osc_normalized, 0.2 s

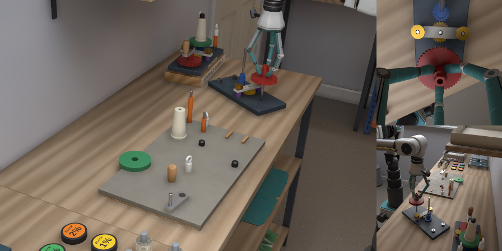R 496 -567 123, -1 0 -100, -84 -54 1, 18, tips 0 -15 198, 13 7 199, -14 8 199. Base. Camera 60 949 746, 37 -80 -47, -89 -44 6

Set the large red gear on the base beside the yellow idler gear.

[-0.001, 0.003, -0.025, 0.000, 0.000, 0.000, 0.97, 0.000, 0.000, 0.000, 0.000, 0.000, 0.000, 0.000, 0.000, 0.000, 0.000, 0.000, 0.000]
